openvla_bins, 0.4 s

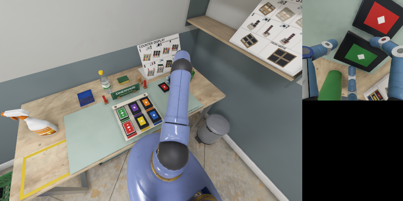R 195 -153 1001, -1 58 81, -43 -74 52, 73, tips 0 -41 146, 41 22 146, -41 22 146. Base. Camera 780, 0 -59 -81

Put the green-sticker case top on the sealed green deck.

74 159 102 127 129 126 105 128 128 128 128 128 128 128 128 128 128 128 128
